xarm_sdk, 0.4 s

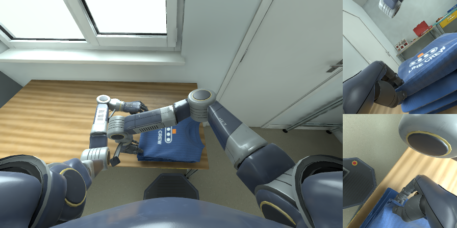R 271 169 895, -1 -54 -84, 1 84 -54, 4, tips 14 31 125, 21 49 125, 7 50 125, -12 48 121, -27 49 109. L 486 157 897, -1 -57 -82, 1 82 -57, 2, tips 15 -34 124, 22 -51 126, 1 -51 127, -13 -49 123, -27 -48 109. Base. Head 0 56. Camera 105 2 1487, 56 0 -83, 0 -100 0
right.set_servo_cartesian([270.6, 168.9, 894.9, -147.2, 0.0, 179.3])
right.set_gripper_position(34)
right.move_thumb(14.2, 30.6, 125.2)
right.move_index(20.8, 49.3, 125.3)
right.move_middle(7.4, 49.6, 125.0)
right.move_ring(-12.0, 47.7, 121.5)
right.move_little(-27.2, 49.3, 109.3)
left.set_servo_cartesian([485.8, 157.1, 897.0, -145.1, 0.1, 179.3])
left.set_gripper_position(22)
left.move_thumb(14.7, -33.6, 124.5)
left.move_index(21.9, -51.4, 126.0)
left.move_middle(1.3, -50.7, 126.5)
left.move_ring(-13.0, -49.2, 122.9)
left.move_little(-27.2, -48.5, 109.3)
base.move(0.0, 0.0, 0.0)
head.move(0.0, 55.9)

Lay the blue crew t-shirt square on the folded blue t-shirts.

right.set_servo_cartesian([270.5, 168.9, 894.6, -147.2, 0.0, 179.3])
right.set_gripper_position(0)
right.move_thumb(19.6, 72.4, 105.5)
right.move_index(18.7, 28.2, 115.1)
right.move_middle(4.5, 39.7, 119.6)
right.move_ring(-11.2, 43.4, 119.4)
right.move_little(-27.2, 49.2, 109.3)
left.set_servo_cartesian([485.9, 157.3, 896.8, -145.1, 0.1, 179.4])
left.set_gripper_position(0)
left.move_thumb(19.9, -71.4, 105.6)
left.move_index(18.1, -27.7, 114.4)
left.move_middle(5.3, -37.8, 119.4)
left.move_ring(-12.5, -46.9, 121.8)
left.move_little(-27.1, -48.5, 109.3)
base.move(0.1, 0.0, 0.0)
